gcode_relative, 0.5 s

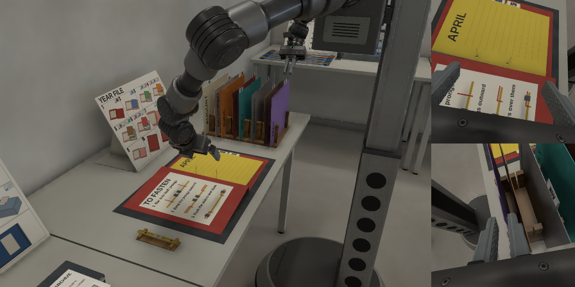R 297 -324 265, -1 71 -70, 99 -7 -8, 14. L 415 338 145, -1 -71 -71, -100 1 0, 110. Base. Camera -40 1306 690, 35 -83 -43, -92 -39 1

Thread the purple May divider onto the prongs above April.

T1 G91 G1 X0.0 Y-35.7 Z1.5 A-2.1 B-1.1 C2.6 S14.3
